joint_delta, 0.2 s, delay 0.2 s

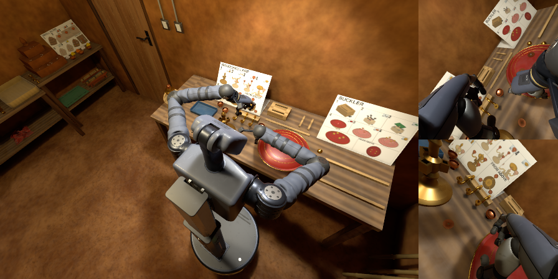R joints 71 20 -85 109 40 -78 66, 491 43 130, -1 0 -100, 92 40 -1, 29, tips 17 17 107, 16 77 107, 6 44 74, -10 40 66, -22 39 60. L joints 90 50 -71 121 74 -79 45, 491 130 312, 0 0 -100, -89 45 0, 29, tips 16 -17 107, 17 -77 108, 6 -44 74, -10 -40 66, -21 -39 60. Torso joints 670. Base. Camera -213 -275 1165, 41 44 -80, 60 -79 -12

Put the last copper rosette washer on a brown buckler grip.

R451390460357450588460500t500499500i500500500m500500500r500500500l500500500 Lt500501500i500500500m500500500r500500500l500500500 B500500500
